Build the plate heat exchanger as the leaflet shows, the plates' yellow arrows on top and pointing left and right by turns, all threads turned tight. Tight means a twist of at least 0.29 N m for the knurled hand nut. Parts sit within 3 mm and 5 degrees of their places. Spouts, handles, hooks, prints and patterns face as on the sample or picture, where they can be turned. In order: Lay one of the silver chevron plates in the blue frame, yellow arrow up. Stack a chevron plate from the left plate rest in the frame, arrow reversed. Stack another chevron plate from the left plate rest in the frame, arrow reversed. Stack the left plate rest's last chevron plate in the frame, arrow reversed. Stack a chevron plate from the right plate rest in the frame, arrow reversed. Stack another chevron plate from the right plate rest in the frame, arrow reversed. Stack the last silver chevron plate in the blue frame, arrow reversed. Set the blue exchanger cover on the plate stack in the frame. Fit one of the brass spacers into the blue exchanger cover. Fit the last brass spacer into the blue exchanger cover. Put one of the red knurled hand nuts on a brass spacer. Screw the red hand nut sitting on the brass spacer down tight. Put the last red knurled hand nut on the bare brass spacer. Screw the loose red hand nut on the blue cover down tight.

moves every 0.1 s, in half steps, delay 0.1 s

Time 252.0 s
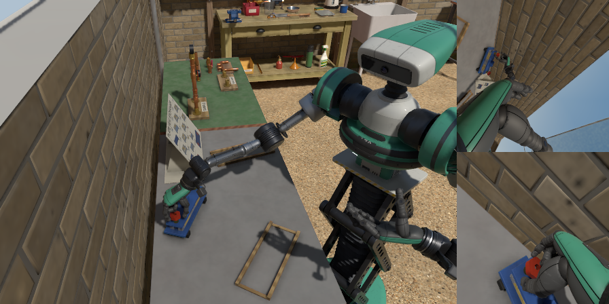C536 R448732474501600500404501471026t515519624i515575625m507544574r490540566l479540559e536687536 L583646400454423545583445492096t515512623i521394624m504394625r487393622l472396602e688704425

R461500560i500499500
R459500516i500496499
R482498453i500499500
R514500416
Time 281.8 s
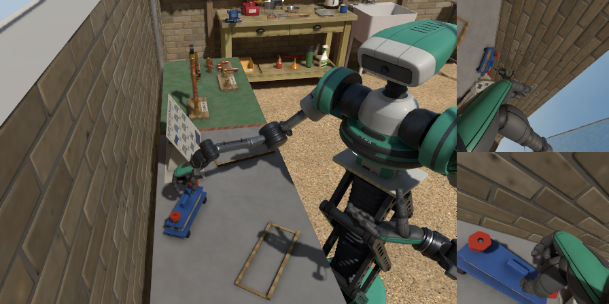C536 R454725505500600500403500523029t515516625i515577626m507543574r490540566l479539559e542693549 L583646400454423545583446492096t515512623i521394624m504394625r487393622l472396602e688703425

R526504582499484498500e531502589
R520510566502488499500
R515520547502490499500
R509528526
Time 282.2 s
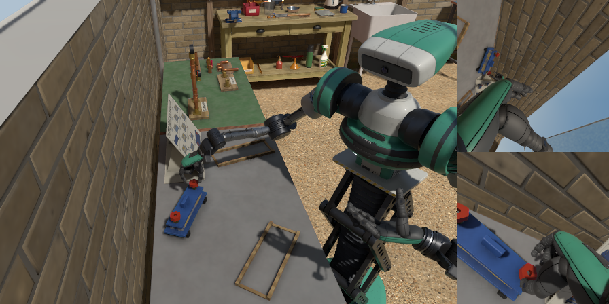C536 R459726520501600500401501513029t515516625i515577626m507543574r490540566l479539559e548695567 L583646400454423545583446492096t515512623i521394624m504394625r487393622l472396602e688704425

R502532512
R500528503500500500500
R500520500
R500510500
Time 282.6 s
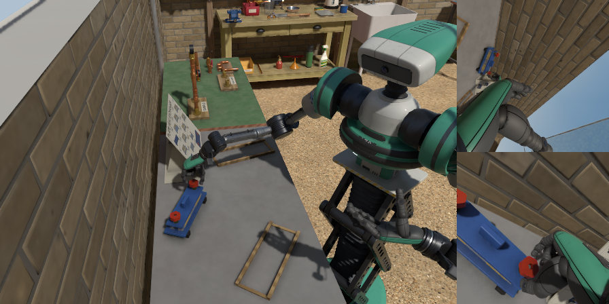C536 R460731523501600500401501511029t515516625i515577626m507543574r490540566l479539559e551696571 L583646400454423545583446492096t515512623i521394624m504394625r487393622l472396602e688703425

hold
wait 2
R498500501t500505500i500495500
hold
R498500501t500505500i500494500
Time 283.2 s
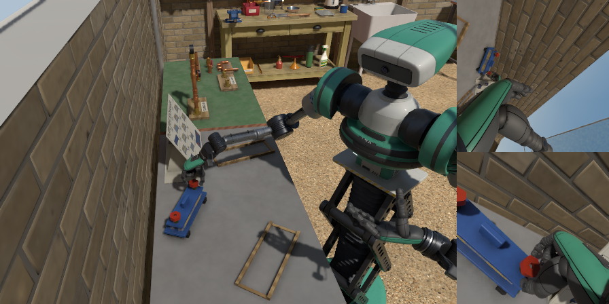C536 R459733523501600500401501511028t515517625i515576626m507543574r490540566l479539559e552696570 L583646400454423545583446492096t515512623i521394624m504394625r487393622l472396602e688703425

Rt500505500i500494500
Rt500500499i500494500
Rt501508498i501492498
Rt502526493i503475492m500500497r500501498l500500498
R500500500500502500500t504541484i506462482r500500497
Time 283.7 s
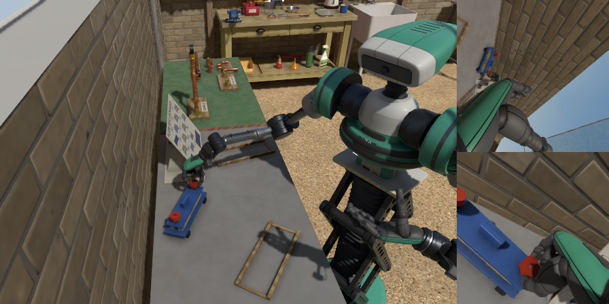C536 R459733523501600500401501511022t515520624i515571626m507543574r490540566l479539559e551696570 L583646400454423545583446492096t515512623i521394624m504394625r487393622l472396602e688703425

R500498500500510500500t505545481i508458479m500500497r500500497l501500497
R500498500500518500500t505545480i508458478m500500497r500500497
R500498500500522500500m500500497r500500497l501500498
R498498501500524500500m500500497r500500497l500500498
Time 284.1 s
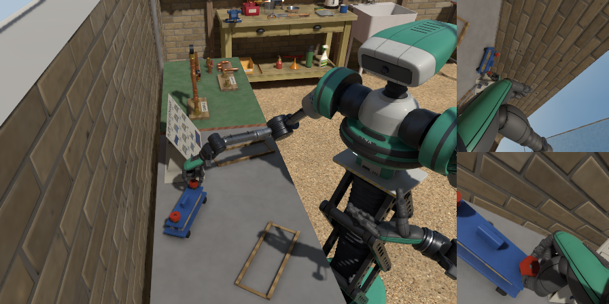C536 R459733523501600500402501518018t514523624i515569625m507543571r490540562l479539556e551697569 L583646400454423545583446492096t515512623i521394624m504394625r487393622l472396602e688704425

R498498501500526500500m500500497r500500497l500500498
R500498503500526500500
R500498503500524500500m500500497r500501497l500501498
R500498503501524502500t512544480m500500497l500501498
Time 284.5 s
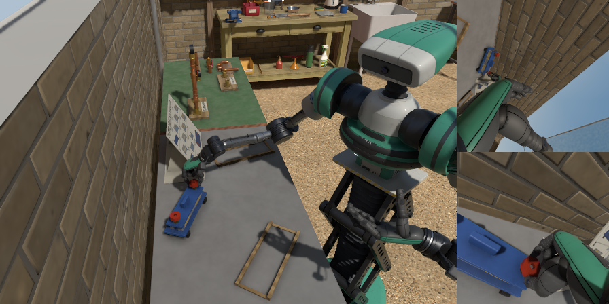C536 R459733523501600499406501534018t510524624i516568625m507543567r491540559l479539554e550698564 L583646400454423545583446492096t515512623i521394624m504394625r487393622l472396602e688703425

R501498504501526502500
R501498504502524499500t515544480i506459479m500501498r499501499l500501499
R501498504502520499500t517544480l500501499
R501498504500514500500
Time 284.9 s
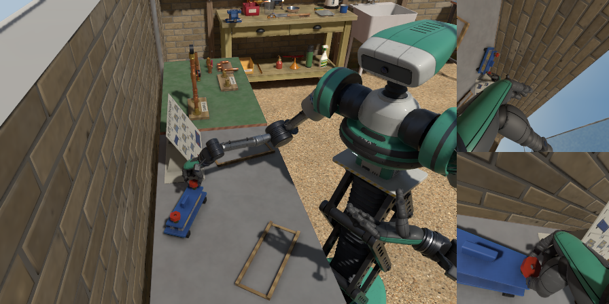C536 R459733522501600499413501549017t506524623i518568625m507544564r490541557l479541552e549698560 L583646399454423545583445492096t515512623i521394624m504394625r487393622l472396602e688703425

R502498506500510500500t520544479r500502499
R502498506502510499500
R501498502500500500500
Rt521544479i505459479
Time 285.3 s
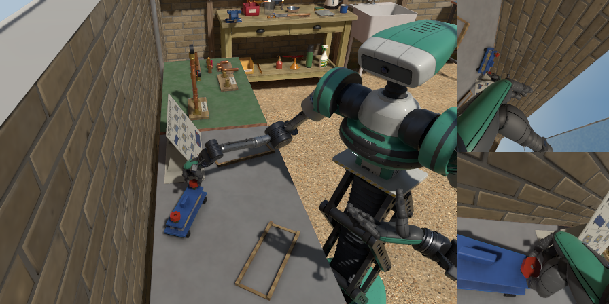C536 R459733523501600500417501555017t505525623i518568625m507545563r490543556l478541551e549698558 L583646400454423545583445492096t515512623i521394624m504394625r487393622l472396602e688703425

Rt522544479
hold
R501498502500502500500t523545478
Rt517535488i503466485
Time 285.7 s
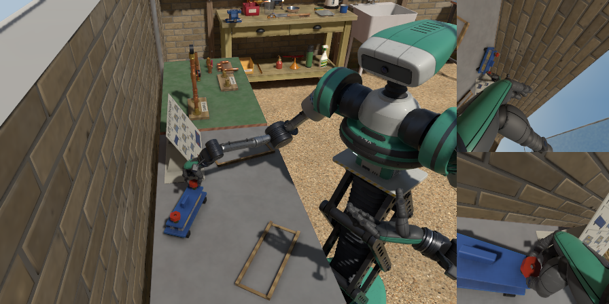C536 R459733523500600499415501553017t506524623i518568625m507545563r490543556l478541551e549699559 L583646400454423545583446492096t515512623i521394624m504394625r487393622l472396602e688703425

Rt507513498i500488497
Rt500499500i500501500
Ri500502500
Rt501499500i500502500
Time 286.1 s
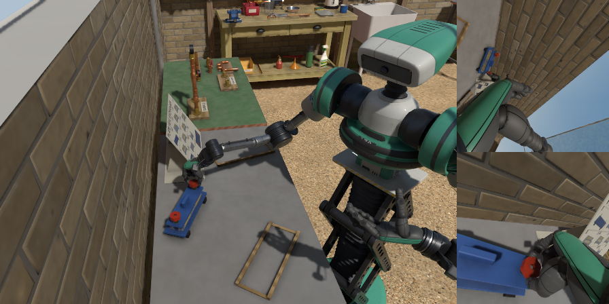C536 R459733523500600499415501553019t505523624i518568625m507545563r490543556l478541551e549699559 L583646400454423545583445492096t515512623i521394624m504394625r487393622l472396602e688703425

R500500500t501499500i500502500
Rt502494500i499505500m500500502r500499501l500499501
Rt506491500i498509500m500499506r500499502l501498503
Rt507494500i498506500m500498507r500498506l500498505
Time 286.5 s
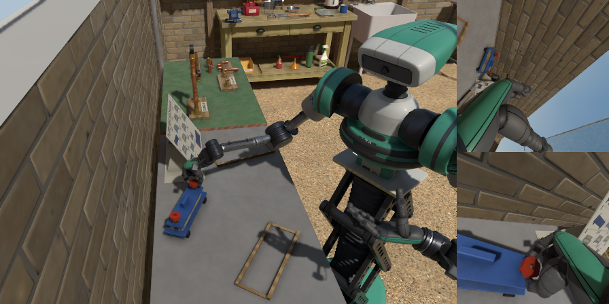C536 R459733523500600499416501554024t506520624i518572625m507544563r490543556l478541551e549699559 L583646400454423545583446492096t515512623i521394624m504394625r487393622l472396602e688703425

Rt506499501i498502500m500499507r500499504
Ri499499500m500500505l500500502
Rr500498503l501500502
Rt501501500m499501502r500498503
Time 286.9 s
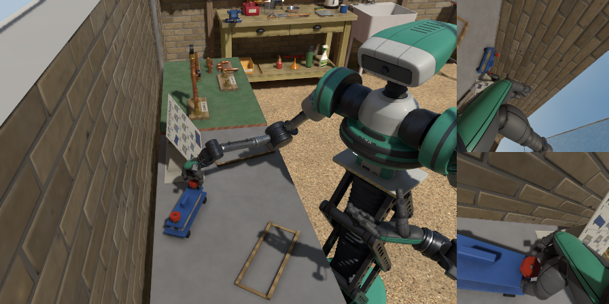C536 R459733523500600499416501554030t514515624i516578625m507543572r490541561l478539556e549699558 L583646400454423545583446492096t515512623i521394624m504394625r487393622l472396602e688703425

Rr500499503
Rm500500501l500500502
R500498500r500501501
R500494500r500501501
R500486500r500501501
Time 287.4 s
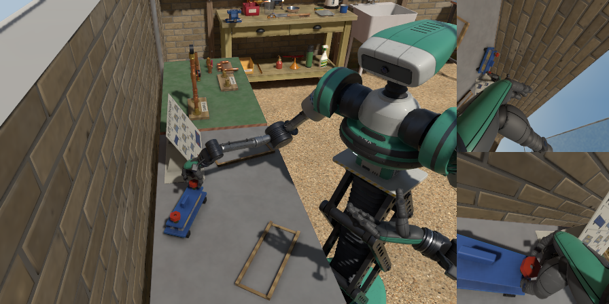C536 R459733523500600499416501554030t514516624i516577625m506543574r490540565l479539559e549699558 L583646400454423545583446492096t515512623i521394624m504394625r487393622l472396602e688703425

R500476500
R503466500r500500501
R510458500
R522454498
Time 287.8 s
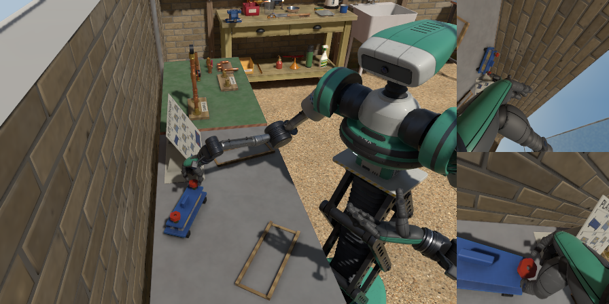C536 R459730523500600499416501554029t514516624i516577625m506543574r490540566l478539559e548698559 L583646400454423545583446492096t515512623i521394624m504394625r487393622l472396602e688703425

R539454497
R553456496
R565458494
R573458492
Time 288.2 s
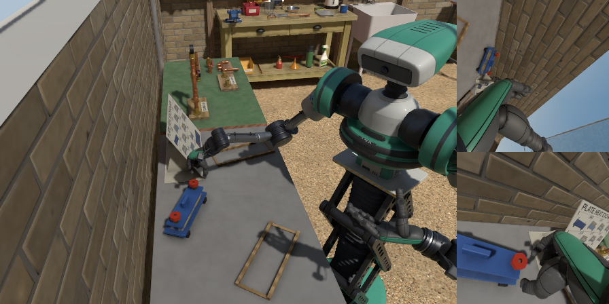C536 R466719522500600499416500554029t514516624i516577625m506543574r490540566l478539559e550698561 L583646400454423545583446492096t515512623i521394624m504394625r487393622l472396602e688703425

R576460492
R573462492
R552472494e508502509
R529480495e494490515
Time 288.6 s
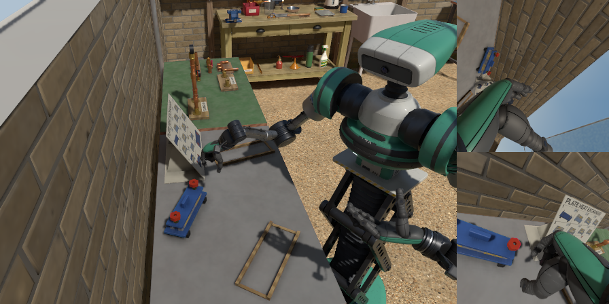C536 R480712521499600499416500554029t514516624i516577625m506543574r490540566l478539559e554701564 L583646400454423545584446492096t515512623i521394624m504394625r487393622l472396602e688704425

R514482489498496501500e459442561
R516490495499498498500e440392600
R522496508502502496500e456408579
R522494508e484456534
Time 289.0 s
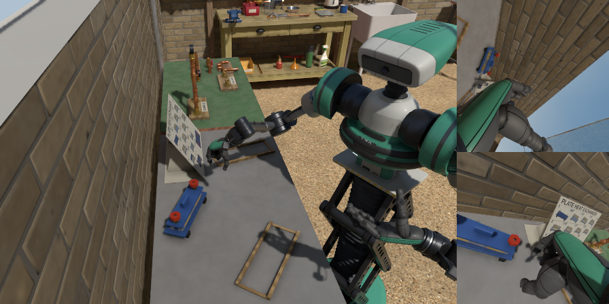C536 R486707519499600499415499552029t515516624i516577625m506543574r490540566l478539559e547690575 L583646400454423545583446492096t515512623i521394624m504394625r487393622l472396602e688704425

R522492498e496484514
R519490495e494482512
R512492498
hold
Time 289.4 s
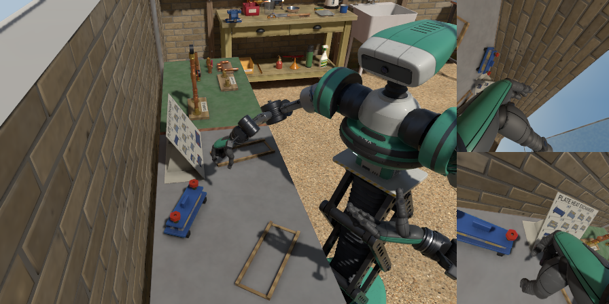C536 R491706519500600500415500553029t514516624i516577625m506543574r490540566l478539559e545683580 L583646400454423545584446492096t515512623i521394624m504394625r487393622l472396602e688703425

hold
R500500500
hold
hold
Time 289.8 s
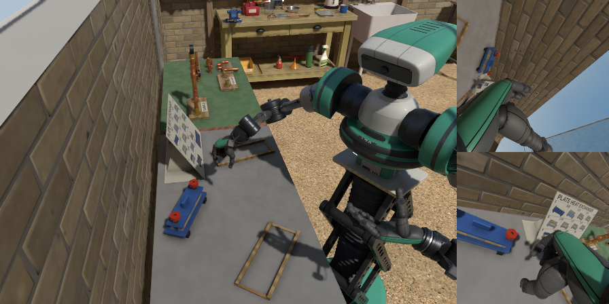C536 R491705519500600500415501553029t514516624i516577625m506543574r490540566l478539559e545682581 L583646400454423545583445492096t515512623i521394624m504394625r487393622l472396602e688703425

hold
hold
hold
hold
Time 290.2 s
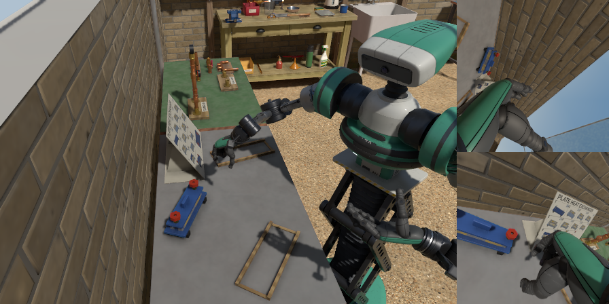C536 R491705519500600500415501553029t514516624i516577625m506543574r490540566l478539559e545682581 L583646400454423545583446492096t515512623i521394624m504394625r487393622l472396602e688703425

hold
hold
hold
hold
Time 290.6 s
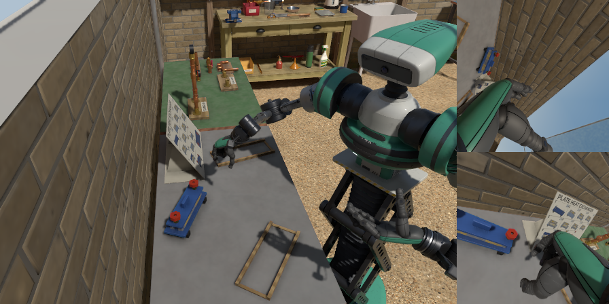C536 R491705519500600500415501553029t514516624i516577625m506543574r490540566l478539559e545682581 L583646400454423545583446492096t515512623i521394624m504394625r487393622l472396602e688703425

done
